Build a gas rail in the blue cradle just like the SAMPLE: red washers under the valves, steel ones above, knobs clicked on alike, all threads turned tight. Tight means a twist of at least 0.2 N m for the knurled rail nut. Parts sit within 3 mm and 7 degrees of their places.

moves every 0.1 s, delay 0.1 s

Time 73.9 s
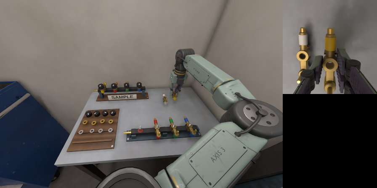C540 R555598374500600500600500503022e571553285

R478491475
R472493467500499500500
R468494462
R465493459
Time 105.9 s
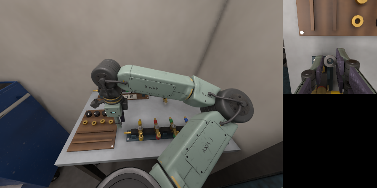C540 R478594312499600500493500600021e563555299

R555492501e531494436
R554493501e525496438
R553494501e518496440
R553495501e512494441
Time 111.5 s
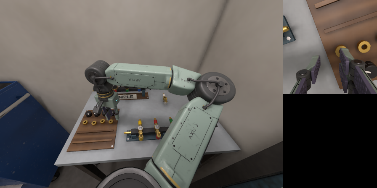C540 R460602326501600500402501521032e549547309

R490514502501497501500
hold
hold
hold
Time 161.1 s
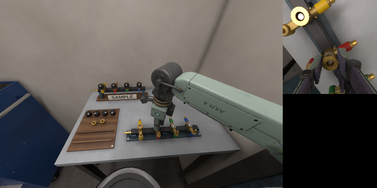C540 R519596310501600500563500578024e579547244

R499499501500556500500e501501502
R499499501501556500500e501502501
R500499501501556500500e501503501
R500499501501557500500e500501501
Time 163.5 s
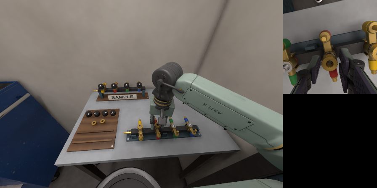C540 R519596311500600500400500497030e582555248

R500500500500531500500
R500500500500552500500e493481489
R500500500500556500500e497492495
R499500500500557500495e499496497
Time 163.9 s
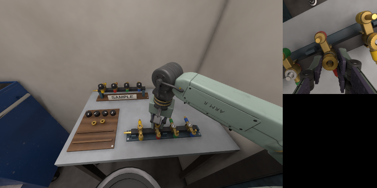C540 R519596311500600500417500555024e579548244

R499500500500556500500e498495498
R499500500500557500500e500500500
R499500500500555500500e502505503
R499500500500556501500e502505502
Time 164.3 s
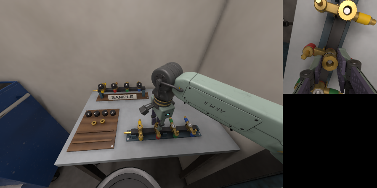C540 R519596310501600500483500599024e579547244

R499500500500557501500e500500500
R499499501500556500500e499496499
R499499501500556500500e499498501
R499499501500557500500e502504503
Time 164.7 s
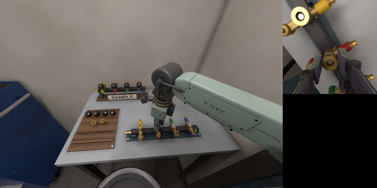C540 R519596310500600500563500577024e579547244

R499499501501555500500e502505503
R499499501501557500500e500500500
R500499501500557500500e498496499
R500499501500556500500e499498500
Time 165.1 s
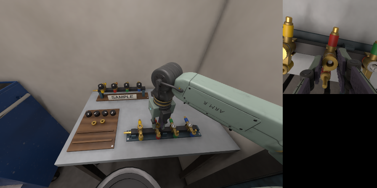C540 R519596310500600499600500505024e579547244

R500499501500552500500e499498500
R500499501501533500500e499499500
R500499501501512499500
hold
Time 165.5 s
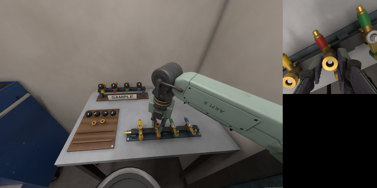C540 R519596310500600500590500457024e579547244

R500499501500500500500
R500499501500496500510
R500499501500476500507
R500499501500455500500
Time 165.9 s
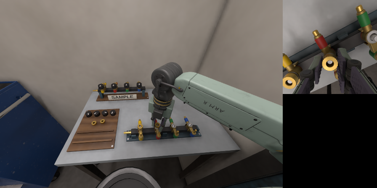C540 R519596311500600500595500469029e580549245

R500500500500445500500e507521512
R500501500500443500500e502506503
R500500499500443500500e501502500
R500500500500444500500e501503502
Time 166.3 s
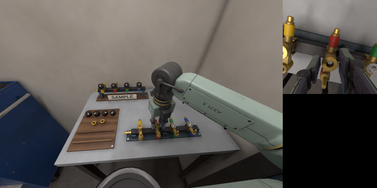C540 R519596311500600500587500549031e582554249

R500500501500444500500e501501500
R500500500500444500500e500499499
R500500499500445500500e501502500
R500500500500445500500e501503501
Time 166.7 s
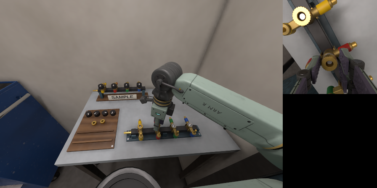C540 R519596311500600500523500597031e582555249

R500500500500443500500e500500499
R500500500500443500500e499495496
R500500500500444500500e499496497
R500500500500444500500e500501500
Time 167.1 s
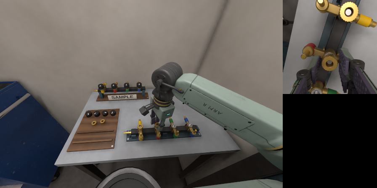C540 R519596311500600500443500582031e581554248

R500500500500444500500e501503501
R500500500500444500500e500500500
R500500500500443500500e500499500
R500500500500450500489e500501501
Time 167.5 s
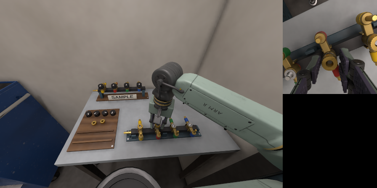C540 R519596311500600500401500514031e582555248

R500500500500489500500
R500500500500532500500e492476486
R500499500500553500500e492476486
R499499500500556500500e495486492
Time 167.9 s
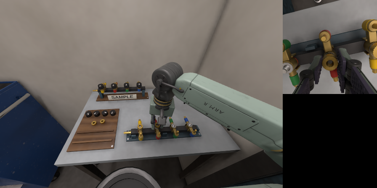C540 R519596311500600500407500536024e580549245

R499499500500556500500e497493496
R499499500500557500495e499497499
R499499500500557501500e502505503
R499499500500557501500e502505503
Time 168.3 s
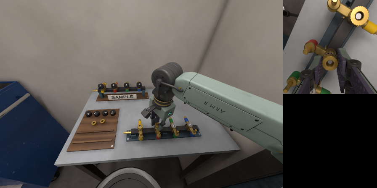C540 R519596310500600500464500593024e579547244

R499499501500556500500e500499500
R499499501500556500500e498496499
R499499501500558500500e500499500
R499499501501556500500e502504503
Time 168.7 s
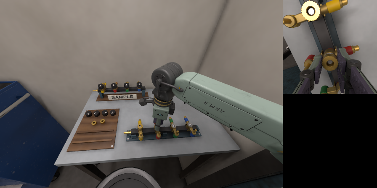C540 R519596310500600500545500589024e579547244

R499499501501556500500e502504503
R499499501500557500500e500499501
R500499501500556500500e498496499
R500499501500558500500e500499500
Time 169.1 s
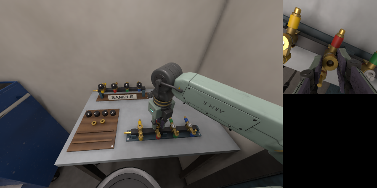C540 R519596310500600499596500527024e579547244

R500499501501556500500e502505503
R500499501501548500510e502506503
R500498501500510500507
R500499500500469500500
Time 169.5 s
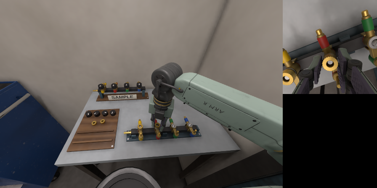C540 R519596311500600500596500472031e580550246

R500500500500448500500e506519511
R500501500500444500500e502505502
R500500500500445500500e500498498
R500500500500444500500e501502501
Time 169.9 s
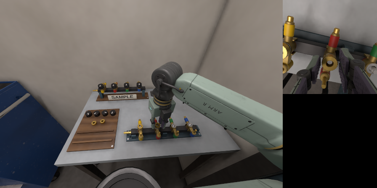C540 R519596311500600500587500549031e581554248

R500500500500444500500e501504502
R500500500500444500500e500500500
R500500500500445500500e500499499
R500500500500444500500e501502500
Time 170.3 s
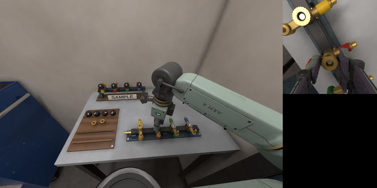C540 R519596311500600500523500597031e582555248

R500500500500443500500e501503501
R500500500500444500500e500500500
R500500500500443500500e500499499
R500500500500444500500e499496497
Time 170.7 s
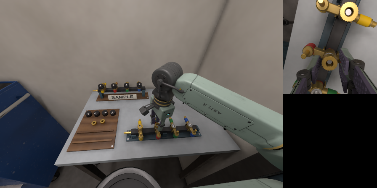C540 R519596311500600500442500582031e582555249

R500500500500444500500e499498500
R500500500500444500500e500501501
R500500500500445500500e500500500
R500500500500451500489e501504503
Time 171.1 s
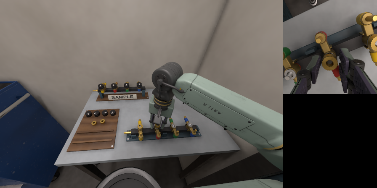C540 R519596311500600500401500513031e582555248

R500500500500490500500
R500500500500531500500e493478487
R499500500500553500500
R499500500500556500500e493481489
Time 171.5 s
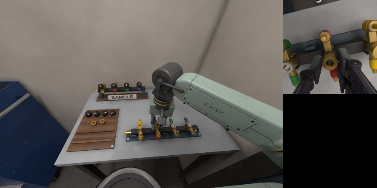C540 R519596311500600500407500536024e579548244

R499500500500557500495e499497498
R499500500500556500500e502504502
R499499500500557500500e502504502
R499499500500556500500e500499500
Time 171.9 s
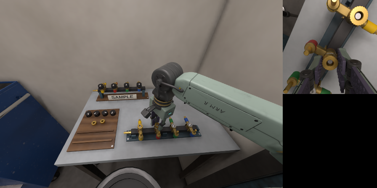C540 R519596311500600500454500589024e579547244

R499499501500556500500e499496499
R499499501500556500500e500499501
R499499501500557500500e502504503
R499499501500557500500e502504503
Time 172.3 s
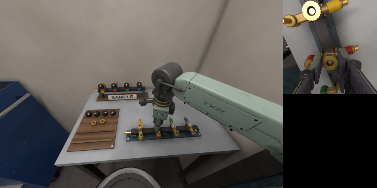C540 R519596310500600500545500589024e579547244

R499499501501556500500e500499500
R499499501501557500500e499497499
R500499501500556500500e500499500
R500499501500556500500e500500501
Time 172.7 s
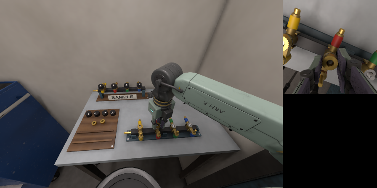C540 R519596310500600500597500526024e579547244

R500499501500556500500e501503503
R500499501500553500500e499499500
R500499501500534500500
hold
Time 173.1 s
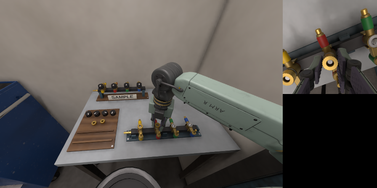C540 R519596310500600499592500461024e579547244

hold
hold
R500499501500477500510
R500499501501454500507
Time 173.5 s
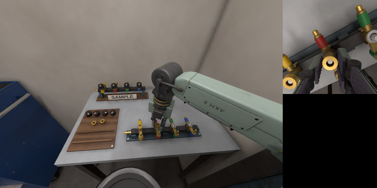C540 R519596310500600499595500469025e579548245

R500499501501445500500e508522513
R500500500500443499500e503507505
R500500499500443499500e501502502
R500500499500443500500e501504501
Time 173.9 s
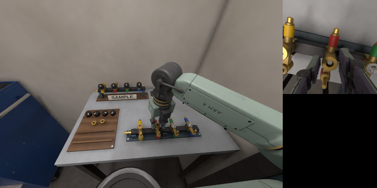C540 R519596311501600500588499548031e581554248

R500500500500443500500e500501500
R500500500500443500500e500500499
R500500500500444500500e500501501
R500500500500443500500e501503501
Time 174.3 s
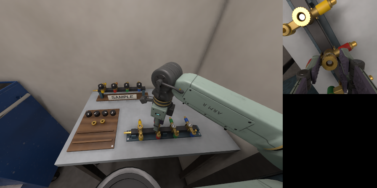C540 R519596311500600501522499597031e582555248

R500500500500444500500e500500499
R500500500500444500500e499499500
R500500500500443500500e500502502
R500500500500443500500e501503502
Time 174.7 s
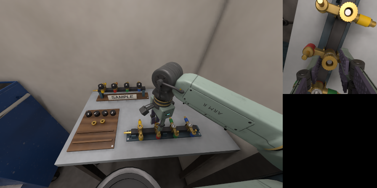C540 R519596311500600500443499582031e582556249

R500500500500444500500e500499499
R500500500500444500500e498494497
R500500500500444500500e499496498
R500500500500452500489e500500501
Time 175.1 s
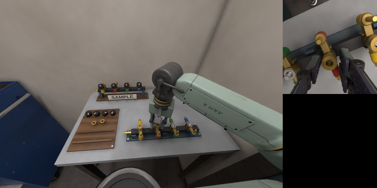C540 R519596311499600500401499512031e582555248

R500500500500491500500
R500500500500531500500e492476485
R500500500500553500500e491475485
R499500500500557500500e494485492
